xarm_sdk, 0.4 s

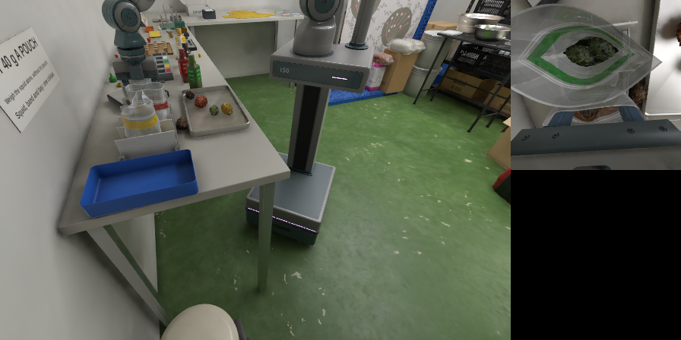R 532 -403 918, 3 -3 -100, -68 73 -4, 62. Base. Camera 1029 191 1236, -69 -30 -66, -40 92 0
arm.set_servo_cartesian([532.5, -402.9, 918.0, -177.6, 0.0, -136.9])
arm.set_gripper_position(482)
base.move(0.0, 0.0, 0.0)

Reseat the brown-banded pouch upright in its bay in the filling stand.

arm.set_servo_cartesian([531.8, -403.6, 909.4, -177.7, -0.3, -137.1])
arm.set_gripper_position(510)
